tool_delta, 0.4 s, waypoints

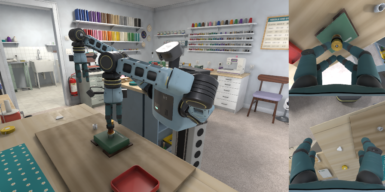R -344 174 864, 0 100 0, 46 0 -89, 112, tips 19 -66 131, 19 66 131, -19 66 131, -19 -66 131. L -110 274 540, 0 100 0, -12 0 99, 20, tips 18 18 130, 19 -18 131, -19 -7 127, -19 7 127. Base. Camera 384, 0 31 95, 100 -1 0

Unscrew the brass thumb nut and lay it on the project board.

R500500500500500500500 L509516499500500382485t500492497i500514495m500502499r500498499
